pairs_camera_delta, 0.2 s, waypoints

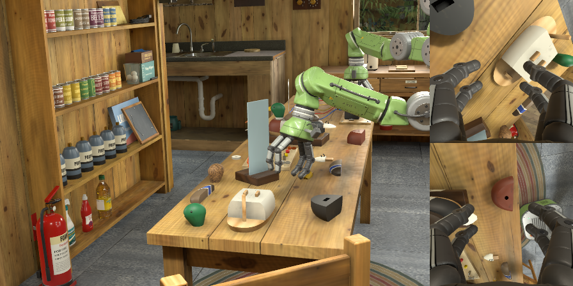R 574 -168 2344, 4 97 23, 91 6 -41, 79, tips 19 -48 147, 18 48 147, -18 47 147, -18 -48 147. L 201 76 1612, -27 96 7, -87 -21 -45, 62, tips 18 40 147, 18 -39 147, -18 -39 147, -18 39 147. Base. Camera 1375, -4 -97 -23

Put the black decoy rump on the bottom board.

R: position x=+1 y=+0 z=+0 rotation rx=+0.2 ry=+0.3 rz=-0.2 grip=+1 thumb thumb_x=+0 thumb_y=+0 thumb_z=+0 index index_x=+0 index_y=+0 index_z=+0 middle middle_x=+0 middle_y=+0 middle_z=+0 ring ring_x=+0 ring_y=+0 ring_z=+0 | L: position x=+40 y=+13 z=-18 rotation rx=+2.8 ry=+25.4 rz=-2.3 grip=+18 thumb thumb_x=+0 thumb_y=+9 thumb_z=+0 index index_x=+0 index_y=-9 index_z=+0 middle middle_x=+0 middle_y=-10 middle_z=+0 ring ring_x=+0 ring_y=+9 ring_z=+0 | base forward=+0 left=+0 turn_left=+0.0
